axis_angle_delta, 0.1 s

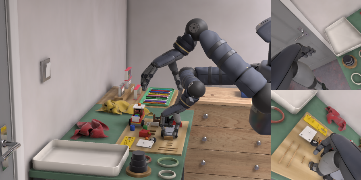R 480 31 913, 0 0 -100, 99 -14 0, 11, tips 15 28 124, 15 65 125, 6 44 74, -10 40 66, -21 39 59. L 520 390 1200, 0 0 -100, -100 0 0, 96, tips 15 12 123, 21 -106 124, 4 -106 125, -13 -107 122, -28 -104 102. Camera 533 1865 1550, 5 -97 -24, -100 -6 2

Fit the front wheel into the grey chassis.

right position: 1.2 -0.2 0.4; rotation: 0.22 -0.30 -0.93 10.2; gripper: 2.2; thumb: 0.0 -0.9 0.0; index: 0.0 1.0 0.0; middle: 0.0 0.0 0.0; ring: 0.0 0.0 0.0; little: 0.0 0.0 0.0
left position: 0.0 0.0 0.0
